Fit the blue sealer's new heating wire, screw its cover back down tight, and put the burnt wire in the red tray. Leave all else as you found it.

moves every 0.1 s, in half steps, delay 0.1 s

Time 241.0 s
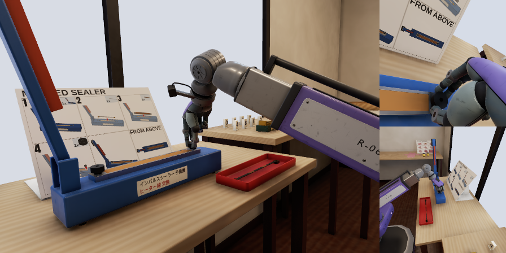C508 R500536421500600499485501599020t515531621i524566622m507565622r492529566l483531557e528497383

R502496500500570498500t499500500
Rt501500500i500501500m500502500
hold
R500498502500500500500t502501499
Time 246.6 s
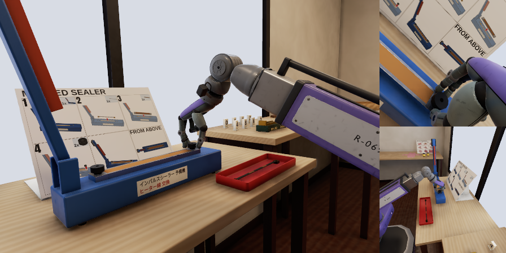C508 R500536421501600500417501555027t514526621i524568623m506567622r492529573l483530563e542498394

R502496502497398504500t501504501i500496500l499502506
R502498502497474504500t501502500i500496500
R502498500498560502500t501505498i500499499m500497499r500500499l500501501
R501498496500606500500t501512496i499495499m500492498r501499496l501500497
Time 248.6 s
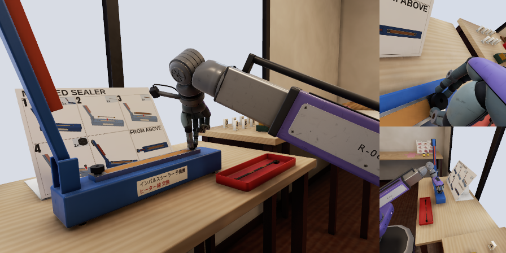C508 R500536421501600500504500600024t515528621i524566623m506567622r492530576l483531566e522497383

R504498501500384502500
R504498501500384502500t500499501i500502501m500501501r499501502l499501505
R502496500500384502500
R502496502499382504500t500498501i500501500m500499500
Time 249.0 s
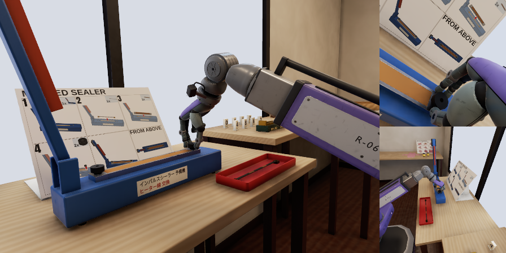C508 R500536421501600500430501571024t515528621i524567623m506567623r492531576l483531566e540498391

R502498502499384504500i500496500m500495500l500501502
R504498503499398504500t500505499i500494499m500497499
R502498502498474502500t501514496i499491498m500494498r500499496l501500498
R502498500498560500500t502521493i499489497m500492496l501499496
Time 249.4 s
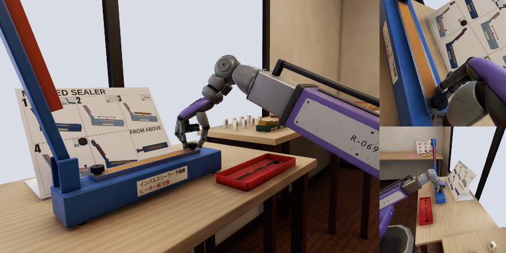C508 R500536421500600501400500499024t515526622i524565623m506565623r491532578l482532570e544497408

R502498498500606500500t502521492i498489497m500492496l502499496
R502498498502614502500t504520493m500492497r500499496l502499496
R500496498502616500500i498489497r500499496l502500496
R500496500502618500500i498488497r500499496l501499496
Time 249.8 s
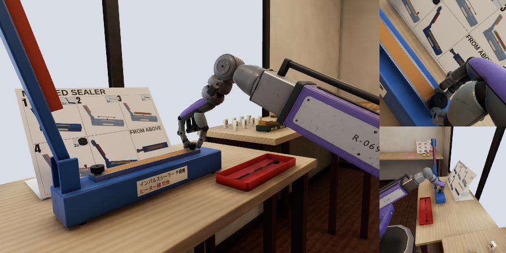C508 R500537421500600500416500554019t513530621i524564623m506564622r491531575l483531565e543498395

R500496500502618500500r500499496l501499496
R500496500502616500500t503515495i499491498m500494497l501500498
R500498500500618500500t501505498i500497499m500498499r500500501l500500501
R500496500500602498500t499500500i500501500m500501500
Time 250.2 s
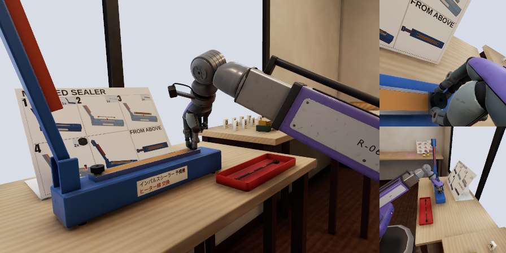C508 R500536421500600500484500599019t514529621i524564623m506564622r491529571l484530560e528497383

R500496500500524498500t500499500
R500498500500440498500i499501500m500501500l500501501
R504498501500394500500t501499500i500501500l500501501
R502498500500384500500t500498500i500502500m500502500
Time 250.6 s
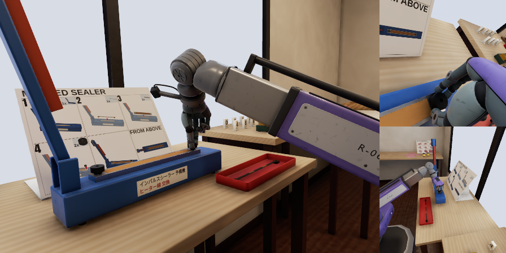C508 R500536421501600500504500600023t513528622i524566623m506566622r491530573l484530562e523497383

R502498500500382502500t500498500i500502500
R502498500500384502500t501500500i500499500m500500499
R502498500500384502500i500499500m500499500r500501502l500500502
R502498502498384502500t502502500r500502505l499501508
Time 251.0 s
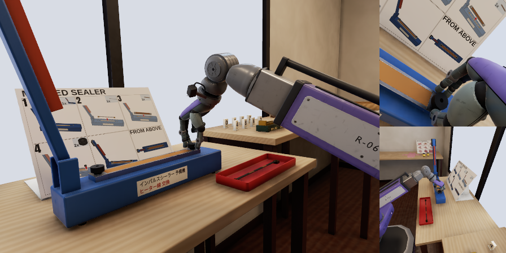C508 R500536421501600500429500571026t513526622i524568623m506567622r491530573l483531563e540498390

R502498502498384502500t501505500i500496500m500502501
R502496502498396502500r500501503
R502498502498474502500t500503500i499499500m500499500
R502498502498560502500t501511496i499496498m500494498r500499497l500500499
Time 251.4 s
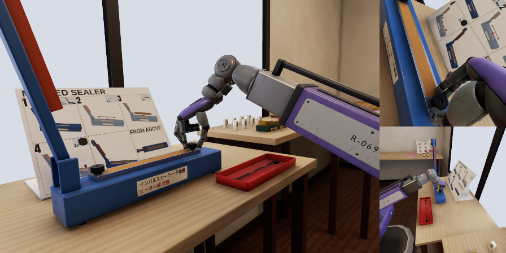C508 R500536421501600501400501499024t515528622i524565623m506568623r491532578l482532569e544497408

R502498498500606502500t502518494i498492498m500490497r500499496l501499496
R500498498500616500500t503520492i499490497m499491496l502499496
R500498500502616500500t504520493i498488497m499491497r500499496l502500496
R500498500502618500500r500499496l502500496
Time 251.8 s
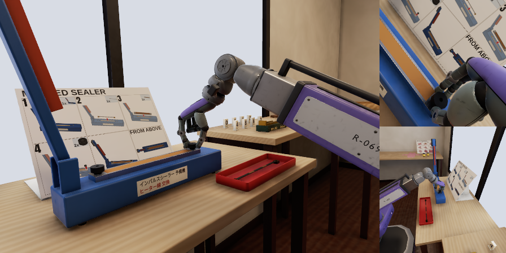C508 R500536421500600500416501554020t514530621i524565623m506565622r491531576l483531566e543498395

R500498500502616500500r500499496l501499496
R500498500500616498500t503515495i499491498m500494498l501500498
R500498502500618498500t501505498i500497499m500498499r500500501l500500501
R500496502502604498500t500499500i500501500m500500499r500501502
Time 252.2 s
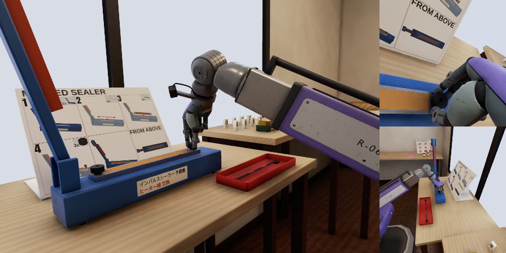C508 R500536421500600500483500598019t514530621i524565623m506564622r492530572l484530562e529497383

R500498500502526498500m500501500l500500502
R502498500500440498500t503500500i500502500l500500502
R504498501498394500500t501500500i500502500m500501500
R502498500498384500500t500499500i500502500
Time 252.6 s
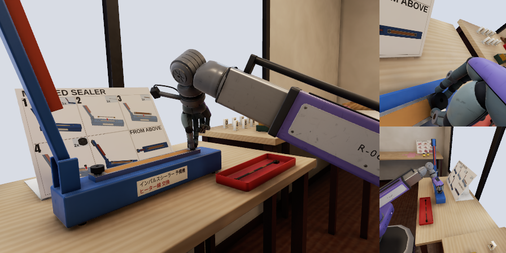C508 R500536421500600500504500600023t514528622i524566623m506566622r492531574l484531564e523497382

R502498500500384500500
R502498500500384502500t500501500i500499500m500499500
R502498502500384502500
R502498502498384502500t501502500i500499500m501500501r500500504l499502506
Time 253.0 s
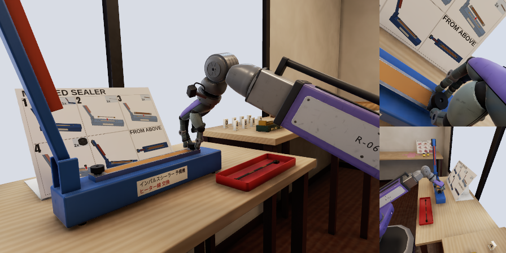C508 R500536420501600500429501571025t514527622i524568623m506567622r492531574l484531564e540498390

R502498502498382502500t501504500i500497500m501497501
R502498502498398502500t501501500i500499500m501501500
R502498502498476502500t501509498i499497500m500497499r500500499l500500501
R502498502498560502500t500517494i499494498m499494497r500499496l501499497
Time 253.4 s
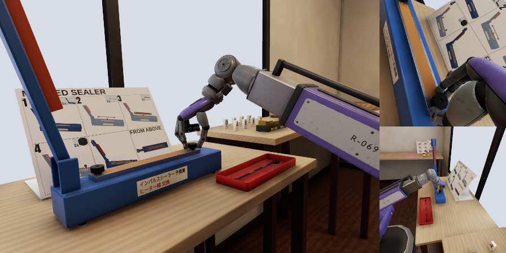C508 R500536421500600501400500499023t517528622i524565623m507566623r492531579l482532570e544497408

R500498498500604502500t501522492i499491498m499491497
R500498500500616500500r500499496l501499496
R500498502500616500500t505520493i499491498m500489496r500499496l501499496
R500498502502618500500t507520493i498492498r500499496
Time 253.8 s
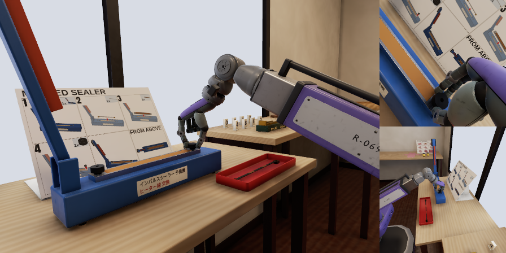C508 R500537420500600500416500554019t512531621i524564622m506566623r492530575l483531566e543498395

R502498502502616498500t510520493r500499496l501500496
R502496502500616498500t512520493m499488496r500499496l501500496
R504496503500618498500
R506498503502610498500t514519493i497492498m499487495r500499496l500500497
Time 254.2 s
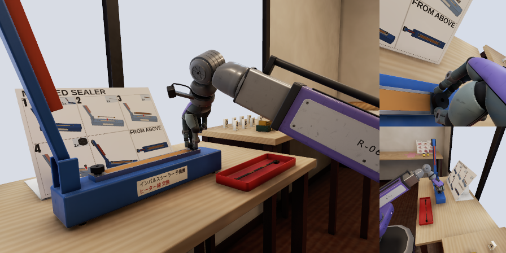C508 R500536420500600499483501599018t509532621i525562622m507567623r492529571l484530561e528497383

R502498500502572500500t515520492m499490495r500499496
hold
R500498502t518520492i497489497m500492497r500500497l500501498
hold
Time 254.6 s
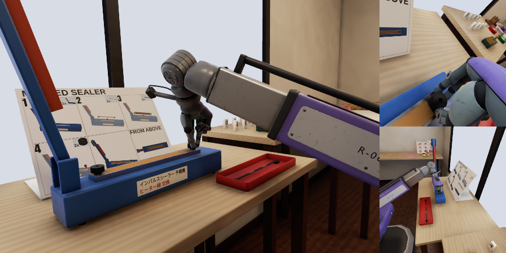C508 R500536421500600501535499594016t507532621i525564623m505563621r492528567l483530558e515497383

R502498500500500500500
Rr500501497
hold
Ri496487496
